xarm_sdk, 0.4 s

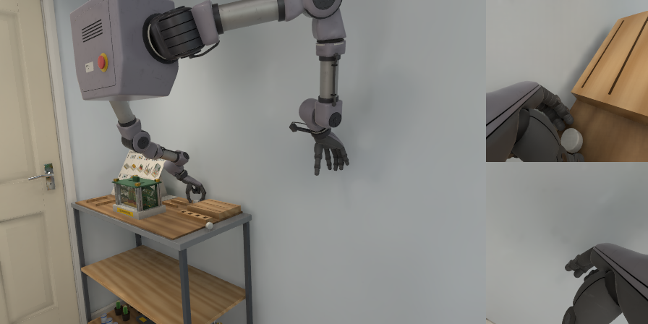R 487 -387 268, 0 0 -100, 100 0 0, 96, tips 15 -12 123, 26 105 124, 5 106 125, -16 106 122, -40 102 103. L 537 377 32, 0 0 -100, -87 49 0, 42, tips 15 -19 124, 23 -75 126, 5 -75 126, -11 -40 66, -27 -38 59. Base. Camera -472 -864 453, 74 66 -14, 66 -75 -4
right.set_servo_cartesian([487.2, -386.6, 268.1, 180.0, 0.0, 90.0])
right.set_gripper_position(850)
right.move_thumb(15.0, -12.1, 123.1)
right.move_index(25.9, 105.4, 124.4)
right.move_middle(5.0, 106.3, 125.3)
right.move_ring(-16.1, 106.2, 121.7)
right.move_little(-39.7, 102.0, 103.2)
left.set_servo_cartesian([537.3, 376.8, 32.3, 180.0, -0.3, -119.4])
left.set_gripper_position(368)
left.move_thumb(14.9, -18.7, 124.1)
left.move_index(23.0, -75.2, 125.8)
left.move_middle(5.0, -75.3, 125.5)
left.move_ring(-11.3, -39.7, 65.7)
left.move_little(-27.0, -37.6, 59.3)
base.move(0.0, 0.0, 0.0)

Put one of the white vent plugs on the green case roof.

right.set_servo_cartesian([487.2, -386.5, 268.1, 180.0, 0.0, 90.0])
left.set_servo_cartesian([536.9, 376.8, 29.7, 180.0, -0.2, -119.4])
left.set_gripper_position(347)
left.move_thumb(14.9, -20.6, 125.1)
left.move_index(23.0, -72.2, 125.8)
left.move_middle(5.0, -73.3, 125.5)
left.move_ring(-11.5, -39.6, 65.7)
left.move_little(-27.4, -38.0, 58.9)
base.move(0.1, 0.0, 0.0)
